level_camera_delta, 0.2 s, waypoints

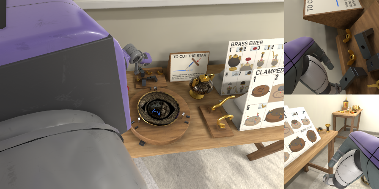R 465 393 -50, 0 79 61, 94 -21 26, 8, tips 15 30 124, 16 63 126, 6 43 74, -10 40 66. L -1 500 656, -26 82 51, -89 0 -45, 21, tips 15 -22 125, 15 -72 125, 7 -43 74, -10 -40 66. Base. Head 56 50. Camera 598, 0 77 64, 100 0 0

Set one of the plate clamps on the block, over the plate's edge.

R500500500500500500501t500500500i500500500m500500500r500500499 L501501500500500500501t500500500i500501500m500500499r500499499 B500500500
